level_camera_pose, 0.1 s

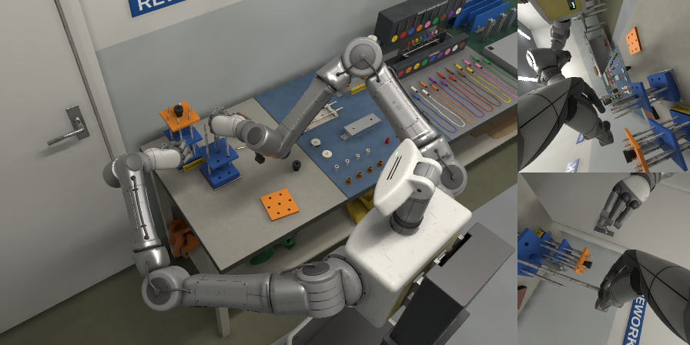R -99 1038 1063, -5 34 94, -100 0 -5, 0, tips 18 42 123, 19 58 124, 7 48 67, -11 47 60. L -240 1102 990, 12 34 93, -99 1 12, 8, tips 17 -33 122, 18 -69 124, 7 -46 80, -11 -43 71. Base. Camera 1362, 1 78 63, 100 -1 0
R475760516495534594400500495000t500500500i500500500m500500500r500500500 L440776497512534593401501512008t500500500i500500500m500500500r500500500 B500500500

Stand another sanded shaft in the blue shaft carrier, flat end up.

Rt501513494i502489494 L440775497512534593401501512008
